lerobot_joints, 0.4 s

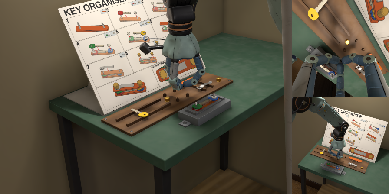R joints 27 39 90 4 44 41, 487 -251 55, 1 0 -100, 34 -94 1, 8, tips 0 -12 132, 11 6 132, -10 6 133. Torso joints 292. Base. Camera -171 484 495, 67 -61 -43, -70 -71 -6
{"j1.pos": 26.6, "j2.pos": 39.1, "j3.pos": 90.1, "j4.pos": 4.5, "j5.pos": 44.1, "j6.pos": 40.6, "grip.pos": 6, "thumb_x.pos": 0.0, "thumb_y.pos": -11.6, "thumb_z.pos": 132.3, "index_x.pos": 10.8, "index_y.pos": 6.2, "index_z.pos": 132.4, "middle_x.pos": -10.3, "middle_y.pos": 6.0, "middle_z.pos": 132.7, "t1.pos": 291.6, "forward.pos": 0.0, "left.pos": 0.0, "turn_left.pos": 0.0}

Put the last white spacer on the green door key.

{"j1.pos": 27.1, "j2.pos": 31.5, "j3.pos": 105.7, "j4.pos": 5.2, "j5.pos": 36.4, "j6.pos": 18.2, "grip.pos": 0, "thumb_x.pos": 0.0, "thumb_y.pos": -9.9, "thumb_z.pos": 131.1, "index_x.pos": 6.6, "index_y.pos": 4.3, "index_z.pos": 129.6, "middle_x.pos": -6.4, "middle_y.pos": 4.1, "middle_z.pos": 130.4, "t1.pos": 291.5, "forward.pos": 0.0, "left.pos": 0.0, "turn_left.pos": 0.0}
